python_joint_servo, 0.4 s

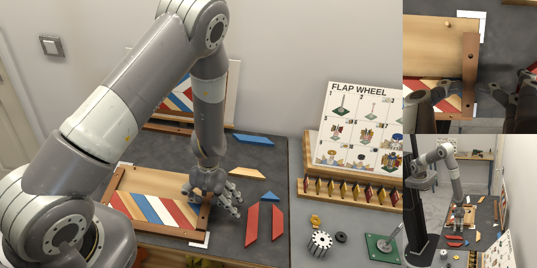R joints 20 54 4 117 -30 11 85, 482 -120 891, 0 -1 -100, 21 -98 1, 22, tips 0 -25 158, 30 108 170, 0 20 160, -30 107 171. Torso joints 968. Base. Camera -117 -325 1794, 68 26 -69, 38 -92 3
arm.servo_j([0.343, 0.944, 0.077, 2.044, -0.522, 0.189, 1.480])
arm.gripper.move(0.022)
arm.move_thumb(0.000, -0.025, 0.158)
arm.move_index(0.030, 0.108, 0.170)
arm.move_middle(0.000, 0.020, 0.160)
arm.move_ring(-0.030, 0.107, 0.171)
torso.move(0.968)
base.move(0.000, 0.000, 0.000)

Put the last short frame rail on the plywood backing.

arm.servo_j([0.336, 0.965, 0.068, 2.036, -0.517, 0.169, 1.485])
arm.gripper.move(0.007)
arm.move_thumb(0.000, -0.023, 0.157)
arm.move_index(0.030, 0.107, 0.170)
arm.move_middle(0.000, 0.017, 0.159)
arm.move_ring(-0.030, 0.112, 0.167)
